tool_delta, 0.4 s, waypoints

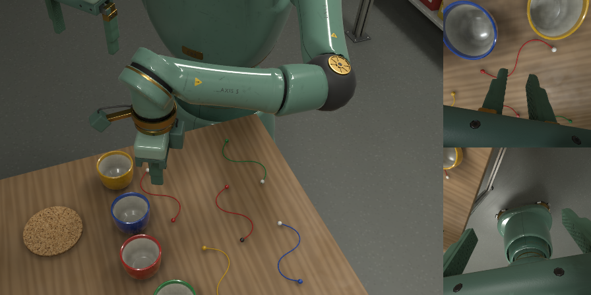R -226 564 770, 0 100 0, -88 0 48, 110. L -88 698 571, -1 100 0, 8 0 100, 25. Camera 771, 2 74 67, 100 -3 0

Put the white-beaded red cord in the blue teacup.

R500500500 L500499562500500500500
